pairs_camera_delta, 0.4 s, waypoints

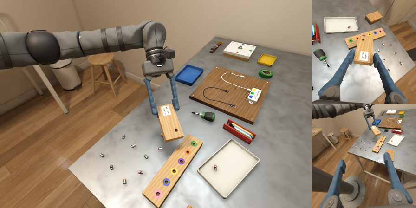R -124 261 117, 7 -28 96, 100 3 -7, 124. L 31 14 552, 19 98 3, -95 19 -24, 59. Camera 1319, -5 -71 -70

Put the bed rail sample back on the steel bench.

R: position x=+0 y=+0 z=+0 | L: position x=-53 y=-42 z=+26 rotation rx=+13.3 ry=+19.5 rz=+15.6 grip=-10
